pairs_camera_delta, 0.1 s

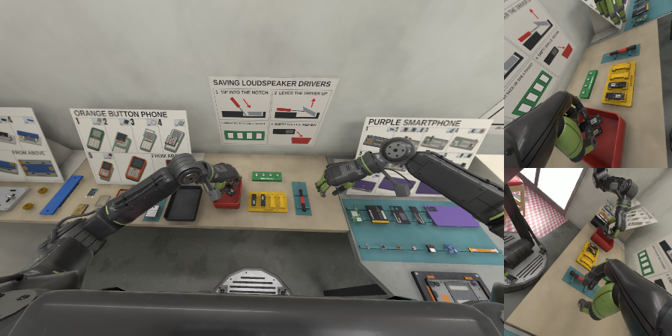R 265 84 575, 0 61 80, -100 -3 2, 24, tips 15 27 125, 24 66 125, 6 66 126, -10 40 66, -21 39 60. L -82 76 625, 1 61 79, -75 52 -40, 5, tips 17 -32 107, 18 -61 108, 7 -44 63, -10 -42 56, -22 -41 51. Base. Camera 604, 0 -62 -79

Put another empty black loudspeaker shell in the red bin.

R: position x=+0 y=+0 z=+0 rotation rx=+0.0 ry=+0.1 rz=-0.1 thumb thumb_x=+0 thumb_y=+0 thumb_z=+0 index index_x=+0 index_y=+0 index_z=+0 middle middle_x=+0 middle_y=+0 middle_z=+0 little little_x=+0 little_y=+0 little_z=+0 | L: position x=-15 y=+5 z=+10 rotation rx=-0.1 ry=-3.9 rz=-5.1 grip=-5 thumb thumb_x=+0 thumb_y=-5 thumb_z=-2 index index_x=+1 index_y=+6 index_z=-3 middle middle_x=+0 middle_y=+0 middle_z=+0 ring ring_x=+0 ring_y=+1 ring_z=+0 little little_x=+1 little_y=+1 little_z=+1 | base forward=+0 left=+0 turn_left=+0.0
